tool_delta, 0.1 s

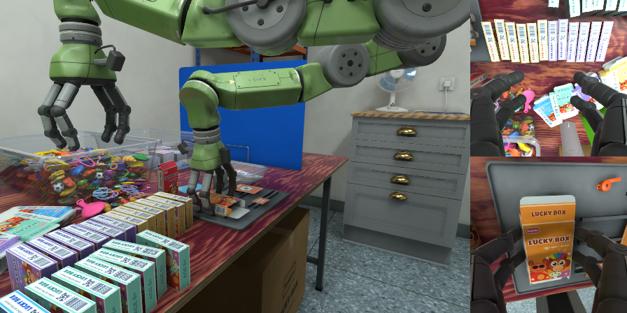R -46 239 648, 10 98 15, 52 -18 84, 66, tips 18 -42 147, 18 40 147, -18 40 147, -18 -42 147. L -245 69 482, 0 100 0, -52 0 -85, 64, tips 19 40 147, 18 -40 147, -18 -40 147, -18 40 146. Base. Camera 269, 0 20 98, 100 -1 0

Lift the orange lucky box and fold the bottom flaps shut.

R500499500498500500499t500500499i500500500m500500500r500501500 L500500500500500500501t500500500i500500500m500500500r500500500 B500500500
